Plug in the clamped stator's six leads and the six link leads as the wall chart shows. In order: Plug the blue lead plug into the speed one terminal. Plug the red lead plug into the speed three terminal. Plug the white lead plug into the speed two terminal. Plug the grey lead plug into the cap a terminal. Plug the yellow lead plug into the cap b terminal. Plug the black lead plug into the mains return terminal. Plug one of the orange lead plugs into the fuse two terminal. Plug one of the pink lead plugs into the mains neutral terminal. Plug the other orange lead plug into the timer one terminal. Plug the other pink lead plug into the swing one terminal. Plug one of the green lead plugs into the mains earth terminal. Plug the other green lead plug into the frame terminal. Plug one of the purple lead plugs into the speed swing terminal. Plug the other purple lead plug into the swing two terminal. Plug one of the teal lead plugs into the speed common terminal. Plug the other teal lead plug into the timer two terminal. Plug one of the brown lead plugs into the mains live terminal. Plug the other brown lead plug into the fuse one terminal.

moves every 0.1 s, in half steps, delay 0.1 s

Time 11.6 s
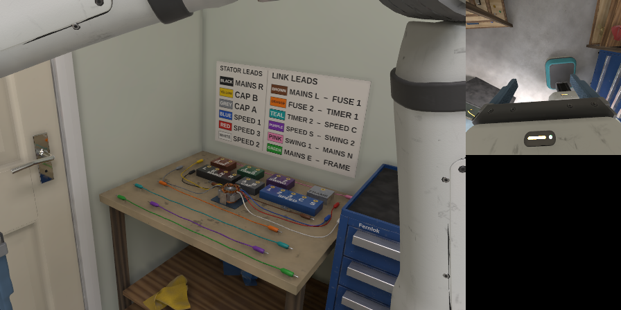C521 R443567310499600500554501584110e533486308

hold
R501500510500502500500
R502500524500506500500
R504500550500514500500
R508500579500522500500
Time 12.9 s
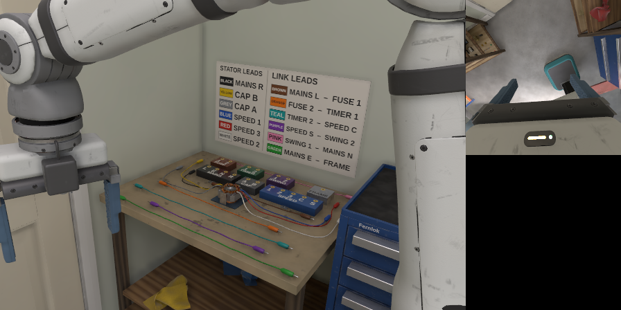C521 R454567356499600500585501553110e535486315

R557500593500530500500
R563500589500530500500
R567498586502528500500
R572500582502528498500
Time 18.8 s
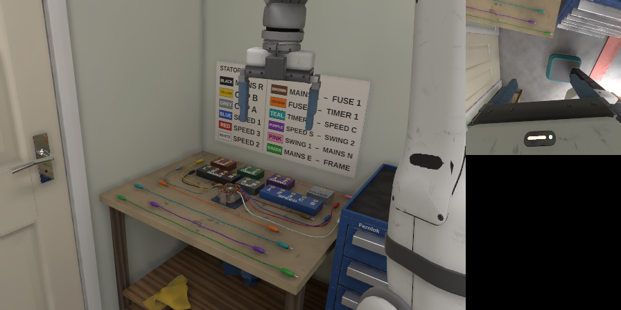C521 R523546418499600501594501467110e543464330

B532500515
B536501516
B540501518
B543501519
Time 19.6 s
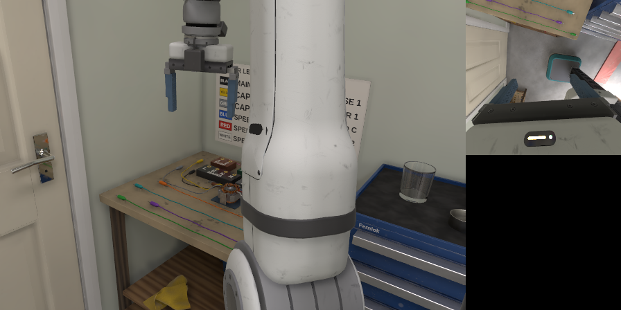C521 R487546433499600500596501473110e514464346

R500500500 B554502520
B555503520
B555503519
R500500500 B555503517
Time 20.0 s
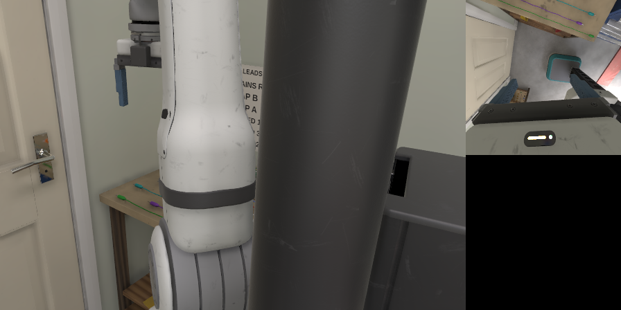C521 R460546442499600500598501478110e492464356

B554503515
B553503514
B551503512
B550503510
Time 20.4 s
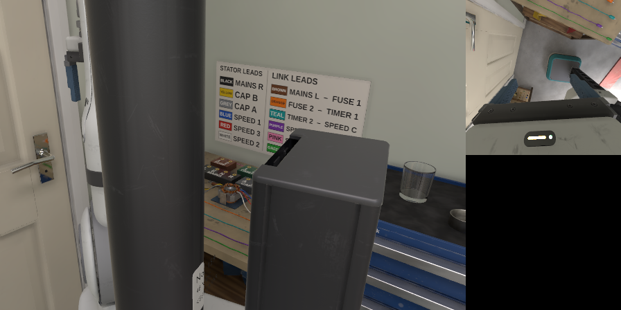C521 R437546448499600500598501482110e470464365

B548503508
B545503506
B542503504
B539503504
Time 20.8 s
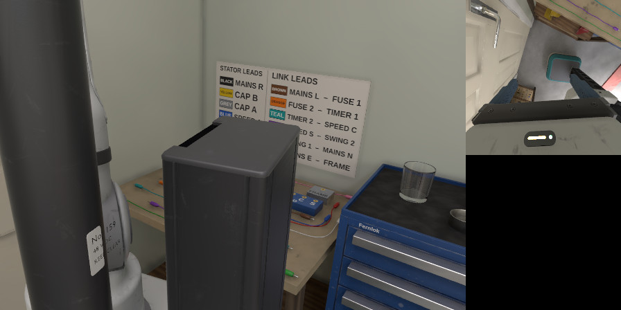C521 R411546455500600500599501487110e450464372

B535503503
B531503502
B528503500
B524504498
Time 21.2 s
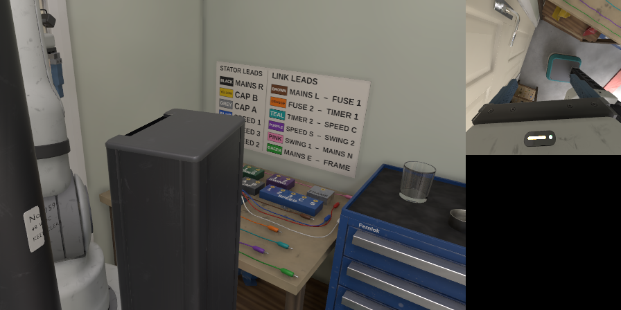C521 R394546458499600500599501490110e435464377

B519504497
B513504497
B508504497
B504504497
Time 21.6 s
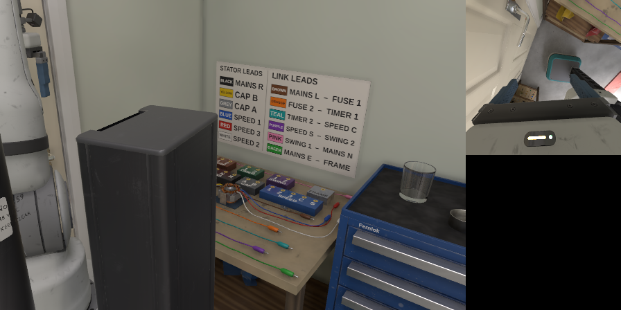C521 R387546460500600500600501490110e427464379

B503504494
B503504489
B505504481
B507504473
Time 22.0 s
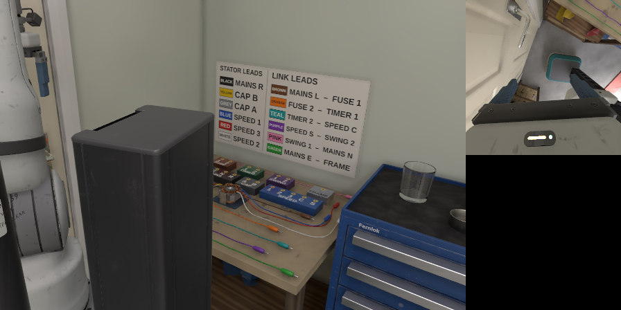C521 R387546460499600500599501490110e426464380

B508503463
R501500502 B510503453
B512503444
B514502435
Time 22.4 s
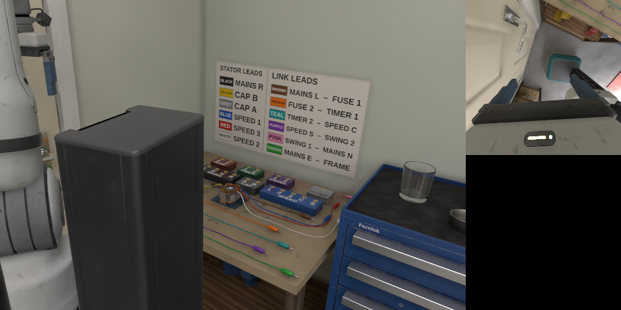C521 R390546465499600500599501484110e425464382

B515502427
R502500499 B517502419
B518501409
R501500502 B519500400
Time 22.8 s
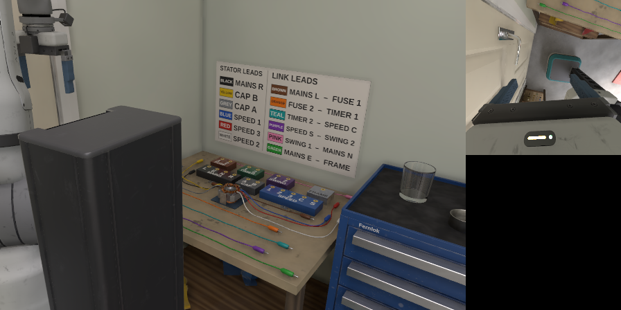C521 R397546473499600500596501474110e422464387

R501500502 B520499393
B522498390
B523496387
B523497382
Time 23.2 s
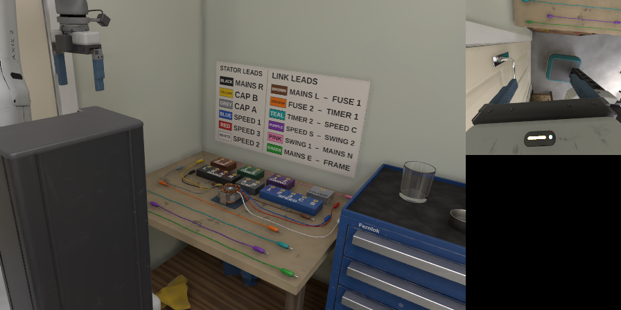C521 R415545485500600501589501454110e421464394

R501500498 B523496377
B526491379
B526491383
B522496388
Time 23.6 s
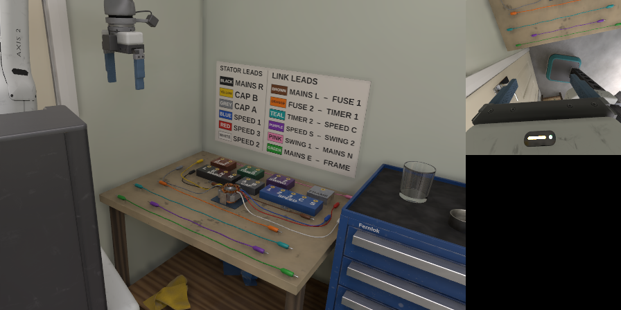C521 R438545492500600501575501434110e422464405

B524492390
B527485406
B525490415
R495498495 B523494416
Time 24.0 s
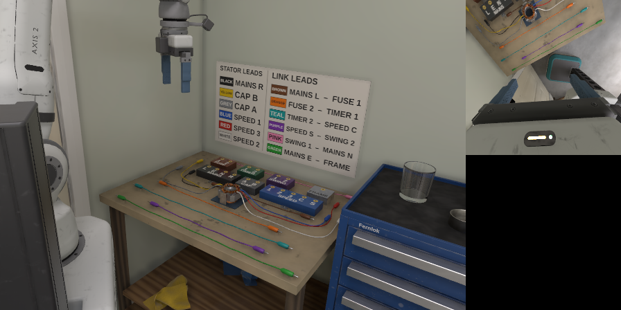C521 R473547495499600500549500413110e427464414

B527487421
B527485421
B524491424
B523490420
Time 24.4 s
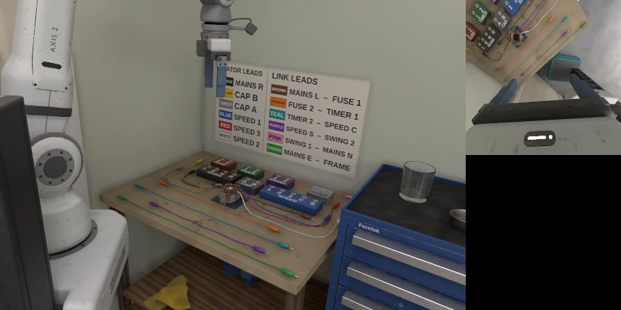C521 R497547489499600500525500403110e432464422

R491492494502500498500 B524484429
B521486426
R504504501 B519489427
B519484432
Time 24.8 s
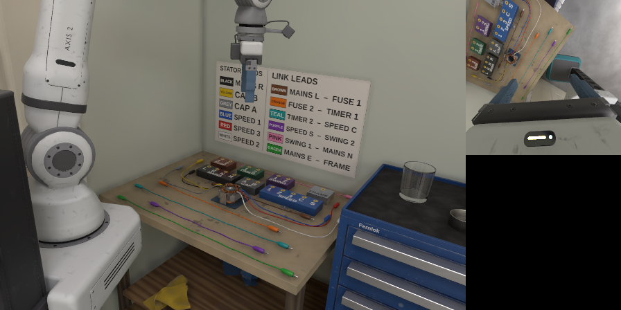C521 R516547478500600500501500400110e438464429

B518481439
B515484441
B513484443
R489492498 B514479453
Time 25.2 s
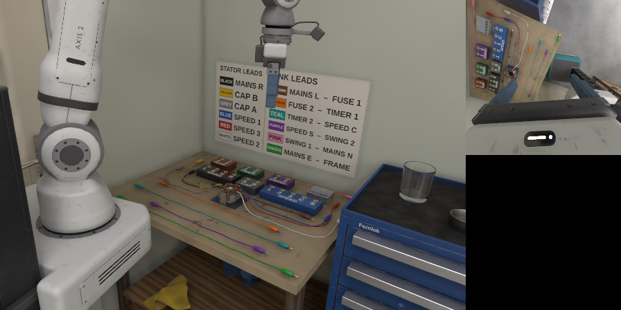C521 R528546467501600501482501402110e444464434

B511480456
B508482461
B507480468
R497498500 B506477477
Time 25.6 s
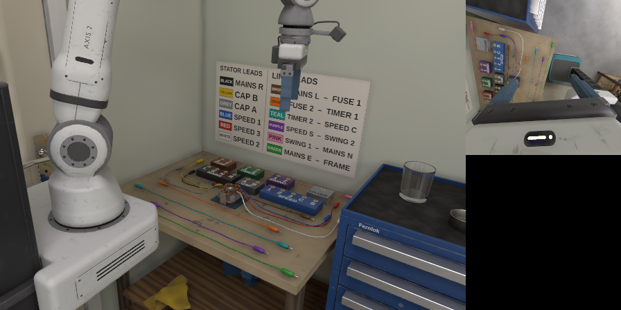C521 R537545457501600501469501405110e450464437

B503478480
B502478481
B501477484
R504502501 B500477490
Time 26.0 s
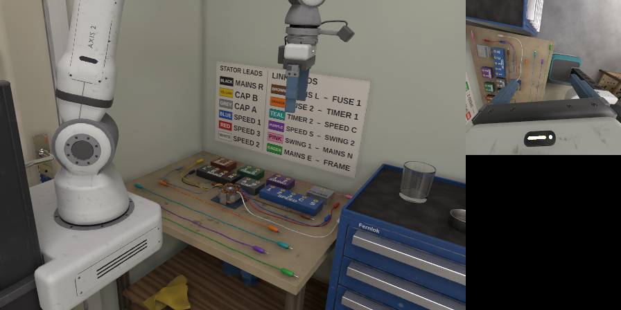C521 R540545454501600500465501406110e452464438

R503502503
hold
hold
hold
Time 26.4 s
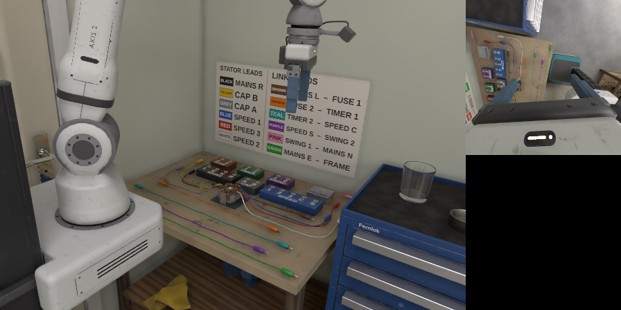C521 R540546454501600500464501407110e452464438

hold
hold
hold
hold
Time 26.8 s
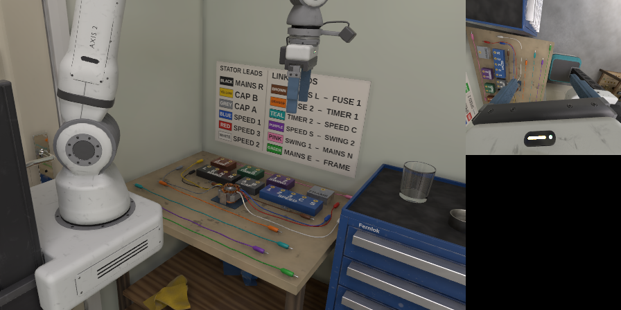C521 R541546454501600500464501407110e452464438

hold
hold
R501500504504506501460 B500500500
R507506510508512503460
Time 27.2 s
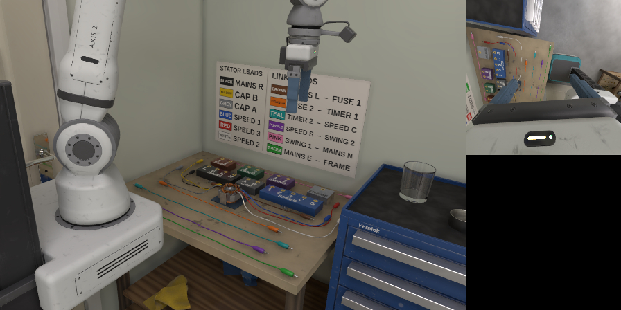C521 R541546454501600501463501407110e452464438

R513524518513520504460
R515540527517528506460
R520554531520532506460
R521564533520532506460
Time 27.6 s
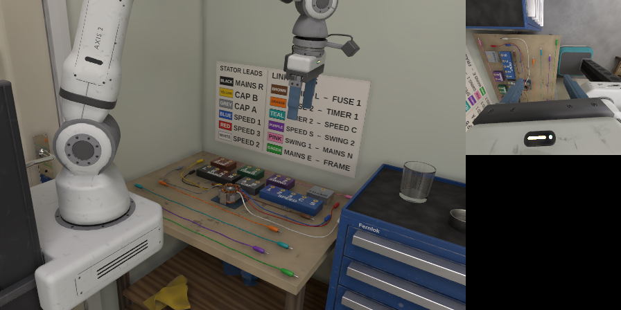C521 R544552458498599511448509415078e457465438

R521568533520532506460
R523566534520534506460
R521566533520534506468
R521566533520532506500
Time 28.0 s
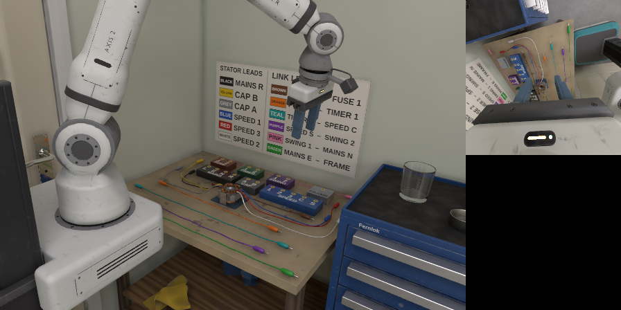C521 R548566465498596526428517432042e466468439

R523566531521532504500
R523566531521532504500
R523566531520532506500
R523566531520532506500
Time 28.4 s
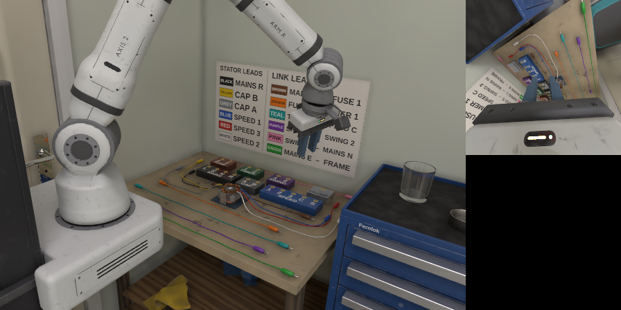C521 R553579471502592539415522451024e476472439

R523566531520532506500
R521566530520532506500
R521566530520534506500
R524566530520534506500
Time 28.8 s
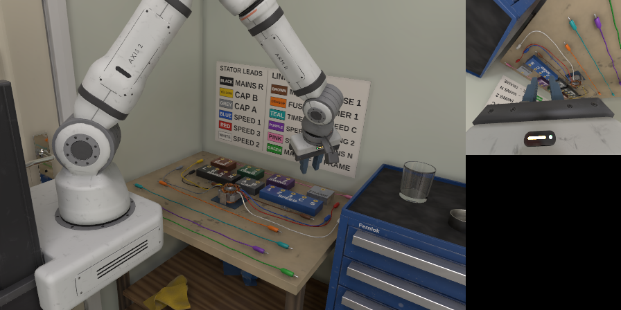C521 R558593478508586551406523476024e487478441

R524566530521532504500
R523566528521532504500
R524566527520532506500
R524566527520532506500
